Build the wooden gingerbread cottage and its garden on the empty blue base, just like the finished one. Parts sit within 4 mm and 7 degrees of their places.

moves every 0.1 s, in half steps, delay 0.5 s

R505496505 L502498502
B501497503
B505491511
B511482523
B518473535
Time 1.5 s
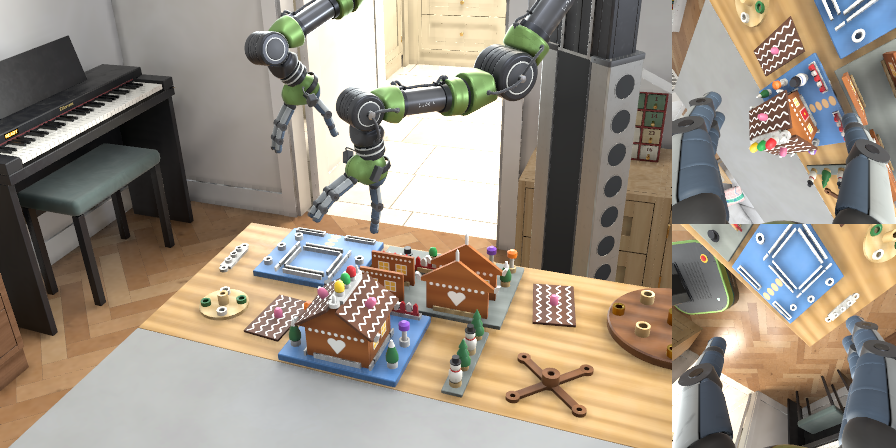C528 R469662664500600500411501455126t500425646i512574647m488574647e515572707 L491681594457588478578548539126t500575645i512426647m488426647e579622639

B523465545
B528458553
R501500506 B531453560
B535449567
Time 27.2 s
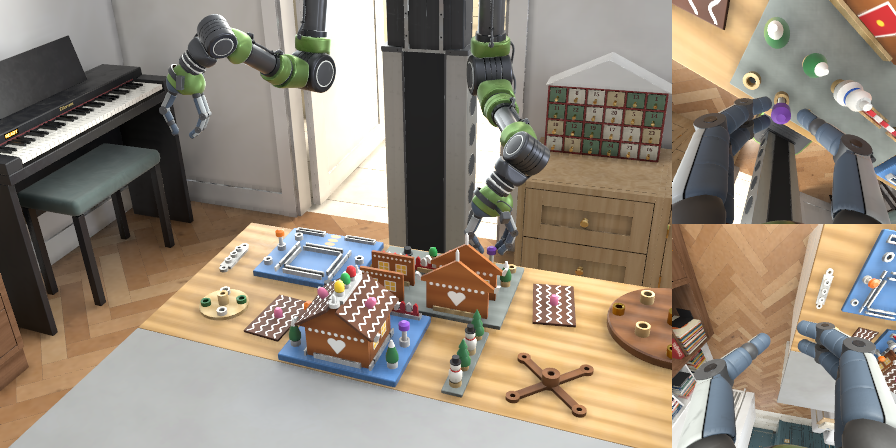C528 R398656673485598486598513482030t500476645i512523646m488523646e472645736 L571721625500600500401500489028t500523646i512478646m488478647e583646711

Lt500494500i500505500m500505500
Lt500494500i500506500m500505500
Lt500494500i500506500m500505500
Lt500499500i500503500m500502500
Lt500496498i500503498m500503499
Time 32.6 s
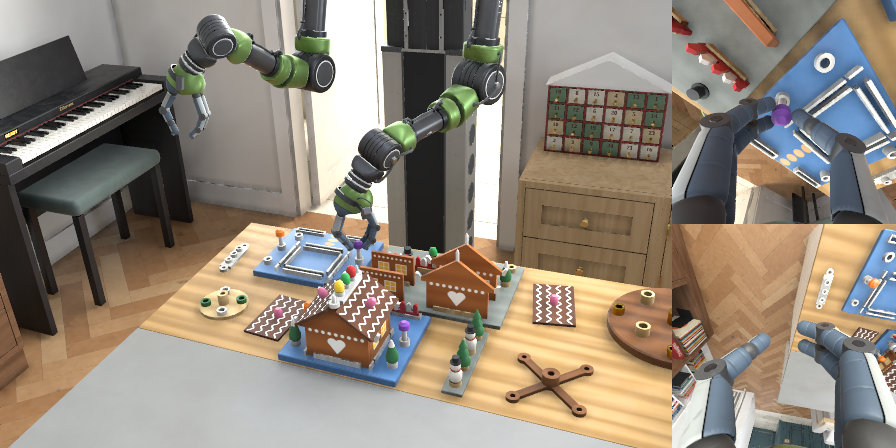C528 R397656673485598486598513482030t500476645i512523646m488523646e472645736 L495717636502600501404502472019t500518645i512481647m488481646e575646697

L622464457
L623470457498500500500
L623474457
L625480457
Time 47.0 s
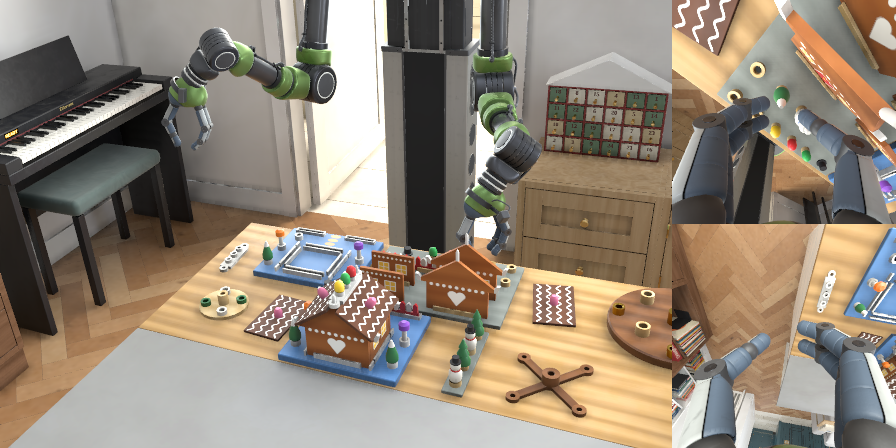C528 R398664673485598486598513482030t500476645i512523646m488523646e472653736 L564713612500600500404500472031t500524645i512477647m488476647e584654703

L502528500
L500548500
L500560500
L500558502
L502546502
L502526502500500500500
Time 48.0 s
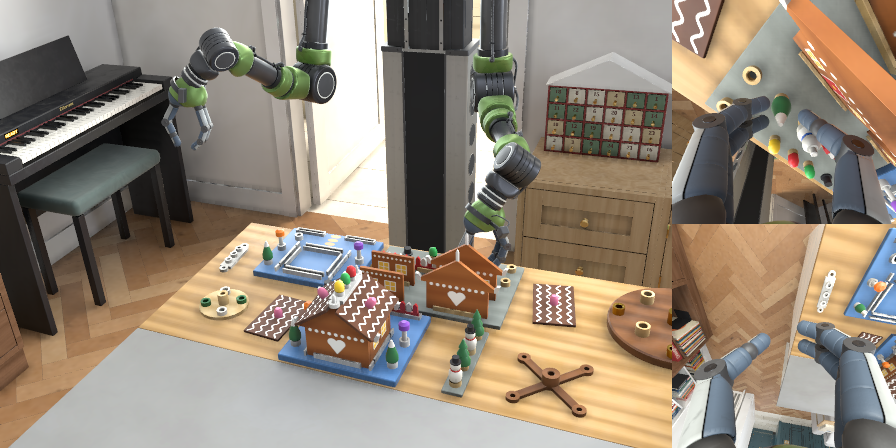C528 R398664673485598486598513482030t500476645i512523646m488523646e472653736 L564724612500600500404500472031t500524645i512477647m488476647e583654702

hold
hold
L500498502
L498500502
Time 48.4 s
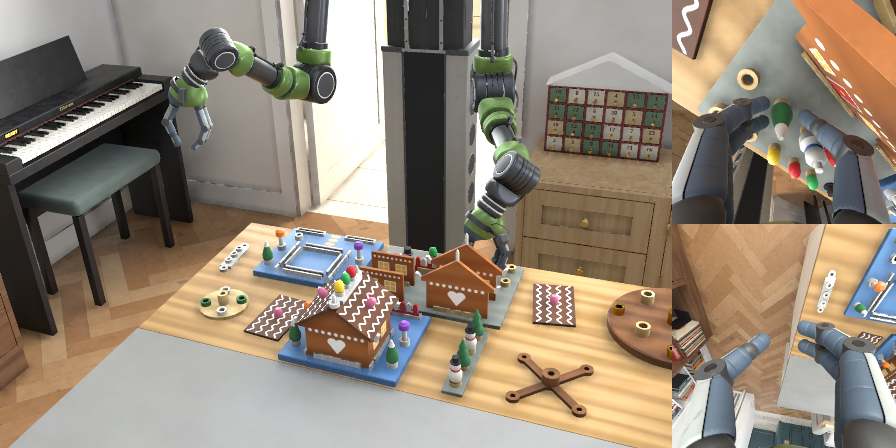C528 R398664673485598486598513482030t500476645i512523646m488523646e472653736 L564727612500600500404500472031t500524645i512477647m488476647e583654701

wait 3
Lt500496500i500505500m500504500
Lt500495500m500505500
Li500505500m500505500
Lt500495500i500506500m500505500
Lt500495500i500506500m500505500
Lt500498500i500503500m500505500
Lt500498499i500503499m500502499
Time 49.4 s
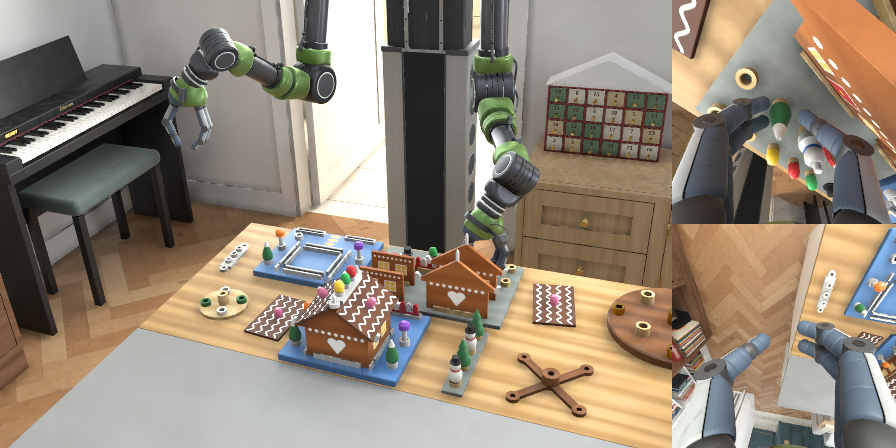C528 R398664673485598486598513482030t500476645i512523646m488523646e472653736 L564727612500600500404500472025t500521645i512480647m488479647e583654701

Lt500493497i500506497m500505498
Lt500489495i500509496m500507496
Lm500508497
L500494502i500509497
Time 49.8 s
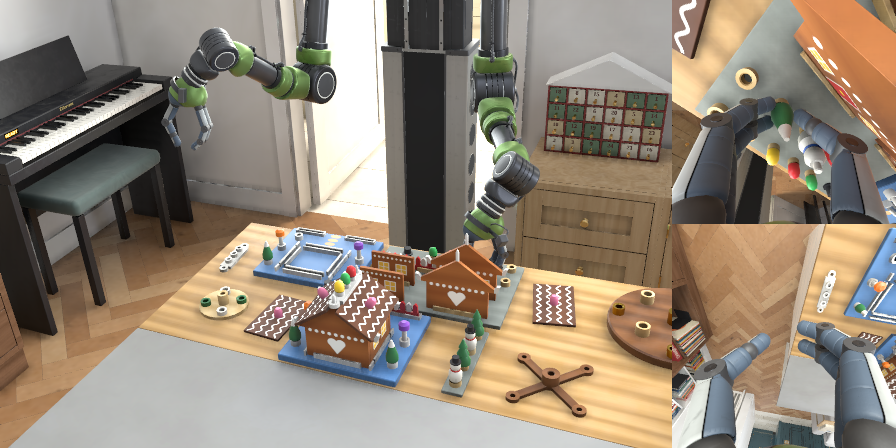C528 R398664673485598486598513482030t500476645i512523646m488523646e472653736 L564727612500600500404500472018t500518646i512483648m488483647e583654701

L500480502t500491497
L500458502500504500500
L489428502500512500500
L477404504500522500500
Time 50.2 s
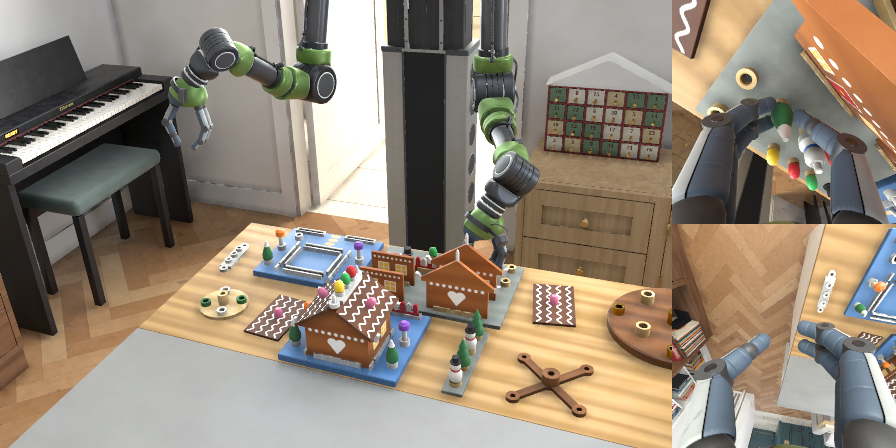C528 R398664673485598486598513482030t500476645i512523646m488523646e472653736 L564727612500600500404500472016t500517645i512484647m488483646e583654701

L450394507500530500500
L425398511500534500500
L400414515500536500500
L383434518500536500500
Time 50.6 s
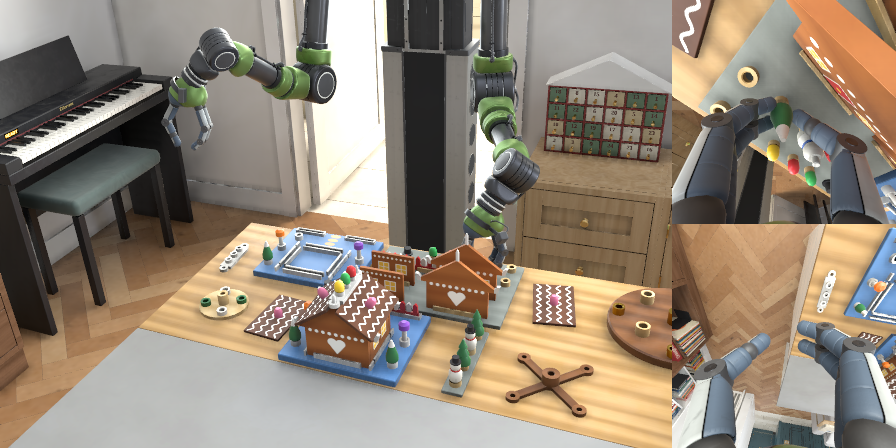C528 R398664673485598486598513482030t500476645i512523646m488523646e472653736 L564723612500600500404500473016t500516644i512483647m488483646e583654702

L373456518502536500500
L367472519502534500500
L362488520502534502500
L360502520500534502500
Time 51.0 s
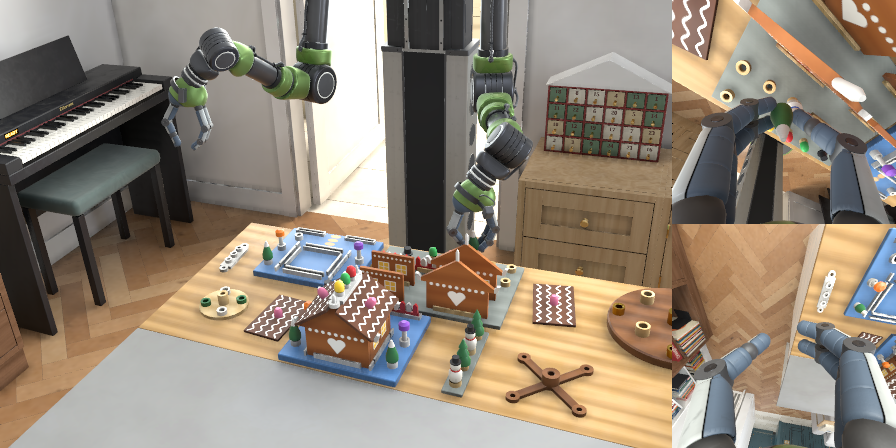C528 R398664673485598486598513482030t500476645i512523646m488523646e472653736 L554706613500600500401500490016t500517644i512483647m488483646e583654700

L362514520500534502500
L364526520500534502500
L369540519502534502500
L375552518500536502500
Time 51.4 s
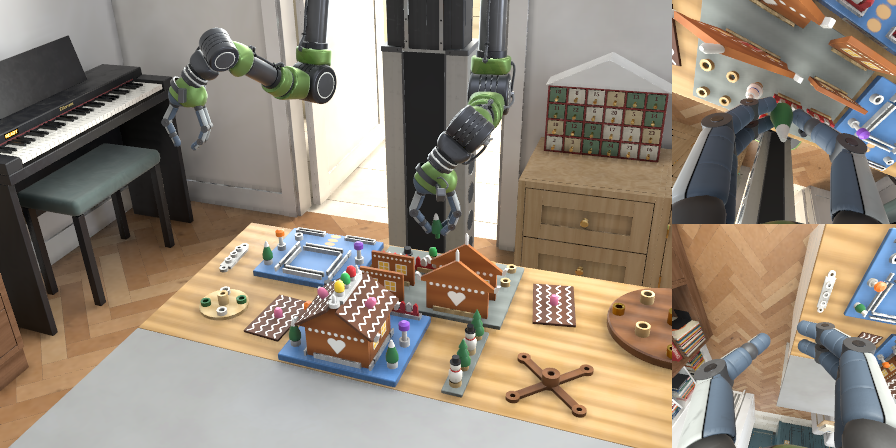C528 R398664673485598486598513482030t500476645i512523646m488523646e472653736 L533698616501600500401501511016t500517644i512483647m488483646e579653693

L390568515500536502500
L410580512500536502500
L441576510500528502500
L470564507500520502500
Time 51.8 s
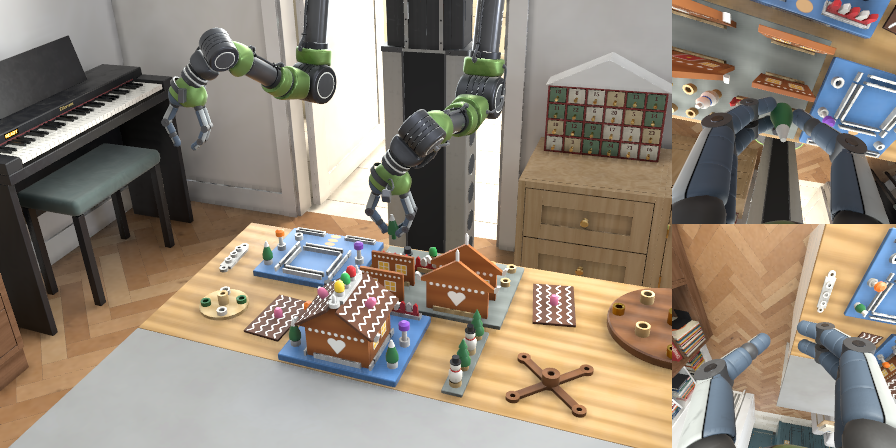C528 R397664673485598486598513482030t500476645i512523646m488523646e472653736 L509701619501600500405501531016t500517644i512483647m488483646e570651685

L491538504
L500518502
hold
hold
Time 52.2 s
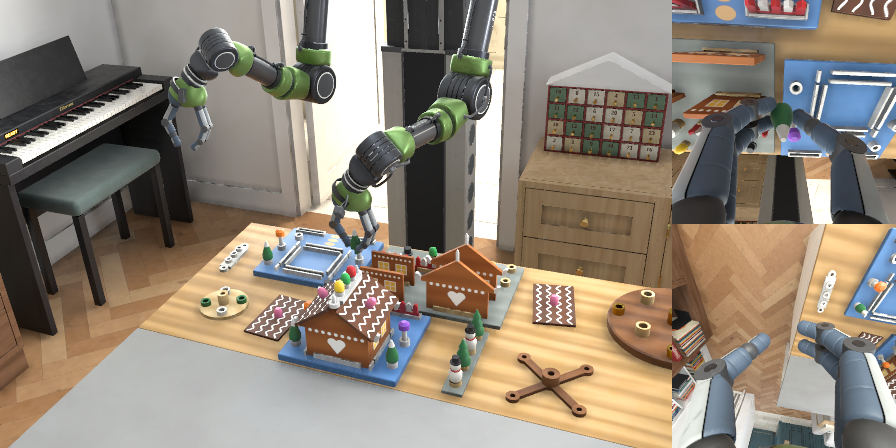C528 R397664673485598486598513482030t500476645i512523646m488523646e472653736 L490715621501600500414501552016t500517644i512483647m488483646e560647677

hold
hold
R502498500
L502502498502500502500
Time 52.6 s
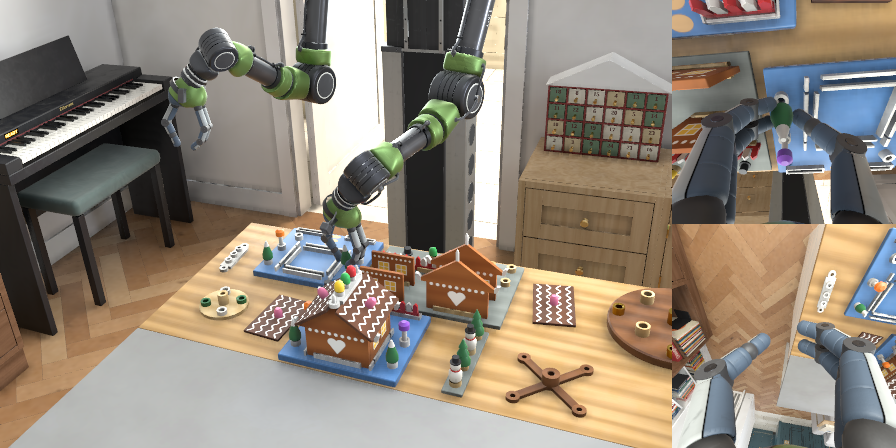C528 R397664673485598486598513482030t500476645i512523646m488523646e472653736 L488720622500600500417500555016t500517644i512483647m488483646e558646676

L505508497504500503500
L505514497503500505500
L505518497504500503500
L502522500i500510496m500509497
L502522500
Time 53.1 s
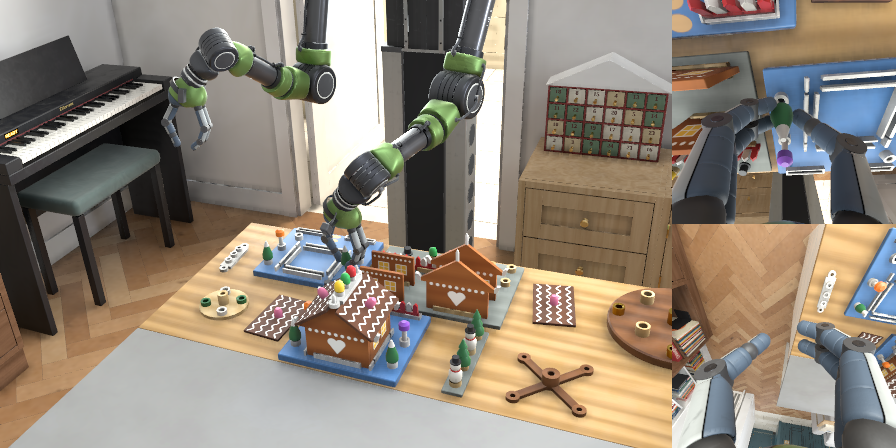C528 R397664673485598486598513482030t500476645i512523646m488523646e472653736 L488720622500600500417500555016t500517644i512483647m488483646e558646676

L502520502
hold
hold
Li500507498
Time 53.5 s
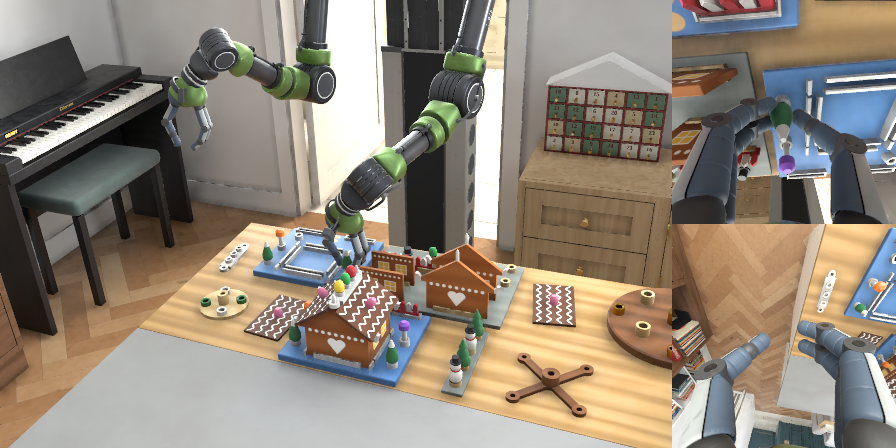C528 R397664673485598486598513482030t500476645i512523646m488523646e472653736 L488723621498600503417497555016t500516644i512484646m488483646e558645674

hold
hold
Rt500505500i500496500m500496500 Lt500496499i500504499m500505499
R502496502 L502498500t500501500i500501500m500501500
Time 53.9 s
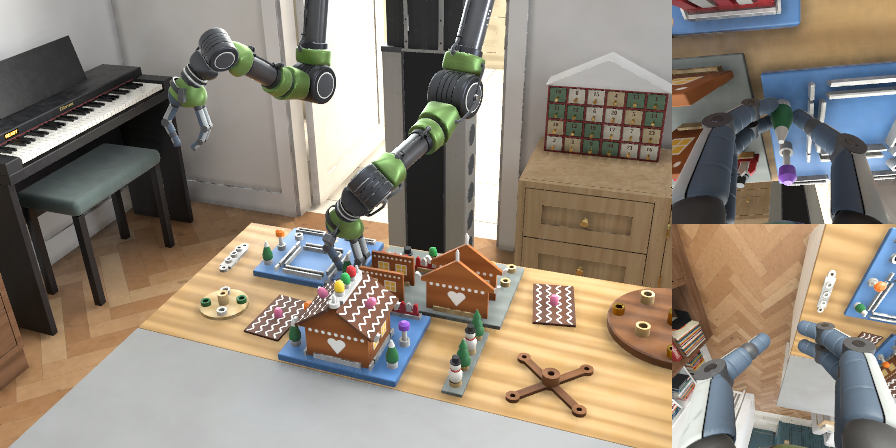C528 R397664673485598486598513482030t500476645i512523646m488523646e472653736 L488726621498600503417497555015t500517645i512485646m488483646e557645673

L502496500t500501500i500499500m500499500
R504494501t500502499i500499500m500499500 L502494500t500502500i500497500m500497500
R509488497500494500500t500507498i500495499m500495499 L502478502t500503500i500496500m500496500
R518484493500486500500t500501500i500499500m500499500 L504460503t500505500i500494500m500495500
R544482481498476498500t500505498i500496499m500496499 L506434501498494502500i500495500
R575488469498468498500t500497501i500501501m500501501 L514414499498486502500i500496500
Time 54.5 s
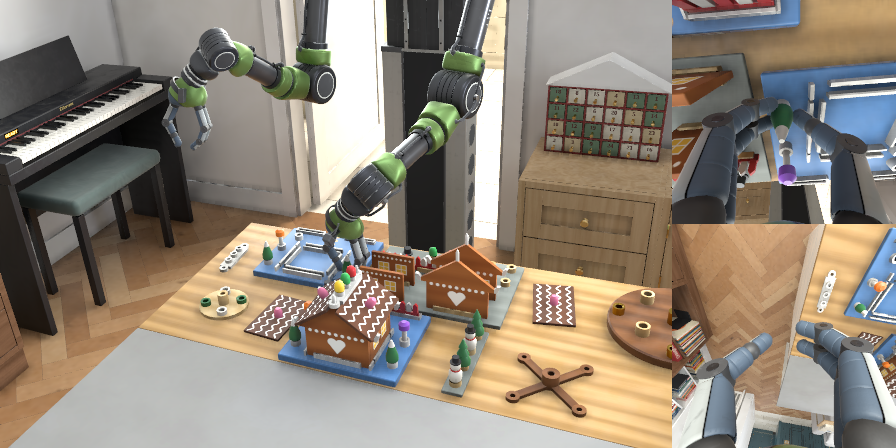C528 R397664673485598486598513482023t500480645i512520646m488520646e472653736 L488725621498600503417497555017t500518645i512485646m488483647e557645673

R601498455499462496500 L538404493497474504500
R617508448501462496500 L563402489497464504500
R624516443501462496500 L588408483497458506500
R624522443501464496500 L601414479497458506500
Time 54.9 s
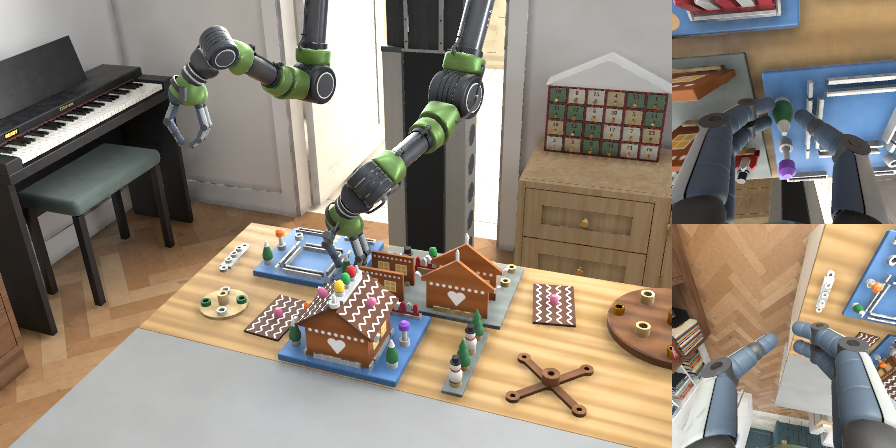C528 R399662672485598485598513487016t500484644i512517646m488517646e472653736 L489721621498600503417497555026t500522645i512480646m488478647e559646675

R624526443499466496500 L610422477497460504500
R622530443499466496500 L614428476497462504500
R622534445499466496500 L616434476496462501500
R622536445501468496500 L618436474496464501500
